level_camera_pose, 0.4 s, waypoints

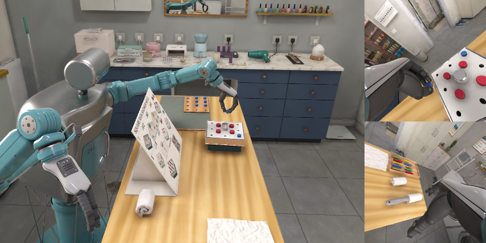R -229 515 574, 0 100 0, 71 0 -71, 96, tips 15 -12 123, 21 106 124, 4 106 125. L 223 617 1392, -1 100 0, -100 -1 2, 10, tips 15 -33 124, 24 -58 125, 6 -59 125. Base. Camera 1588, 0 44 90, 100 -1 0
R443629393500600500571500429096t500500500i500500500m500500500 L556654598499600500400499502010t500500500i500500500m500500500 B500500500

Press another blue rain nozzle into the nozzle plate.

L565656579500600500400500508000t501491497i499505499m500504498
